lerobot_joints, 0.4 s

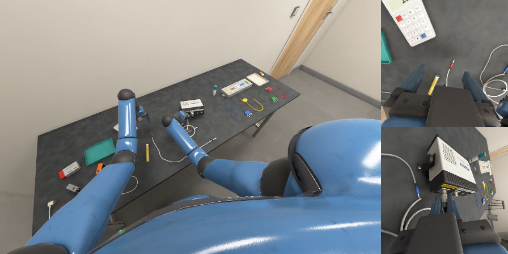R joints -21 23 78 -47 -83 1, 653 -166 82, 49 -59 -64, 10 -69 72, 17. L joints -8 41 69 0 -110 16, 653 134 123, 0 0 -100, 14 -99 0, 94. Torso joints 655. Camera 100 -21 771, 55 -17 -82, -30 -95 0
{"right_j1.pos": -21.4, "right_j2.pos": 23.4, "right_j3.pos": 77.6, "right_j4.pos": -47.4, "right_j5.pos": -83.3, "right_j6.pos": 1.1, "right_grip.pos": 18, "left_j1.pos": -8.2, "left_j2.pos": 41.5, "left_j3.pos": 68.7, "left_j4.pos": -0.1, "left_j5.pos": -110.3, "left_j6.pos": 16.1, "left_grip.pos": 100, "t1.pos": 655.5}

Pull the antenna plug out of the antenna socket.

{"right_j1.pos": -27.4, "right_j2.pos": 24.4, "right_j3.pos": 55.3, "right_j4.pos": -84.6, "right_j5.pos": -78.5, "right_j6.pos": -4.5, "right_grip.pos": 0, "left_j1.pos": -8.2, "left_j2.pos": 41.5, "left_j3.pos": 68.6, "left_j4.pos": -0.1, "left_j5.pos": -110.2, "left_j6.pos": 16.2, "left_grip.pos": 100, "t1.pos": 655.7}
